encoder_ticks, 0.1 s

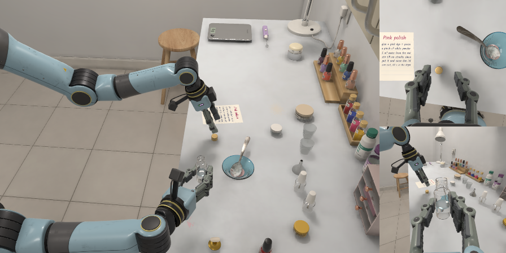R joints 43 -9 54 71 -63 94, 680 57 169, 39 91 -15, 92 -38 9, 26. L joints 49 9 59 6 -83 2, 697 339 79, 37 4 -93, 12 -99 0, 48. Torso joints 409. Camera 717 -516 856, -9 73 -68, 99 10 -2
2536,1943,2663,2854,1334,3120,26,2606,2156,2720,2118,1101,2069,48,409

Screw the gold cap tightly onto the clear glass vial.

2536,1943,2664,2855,1333,3120,0,2606,2162,2700,2111,1127,2090,48,409
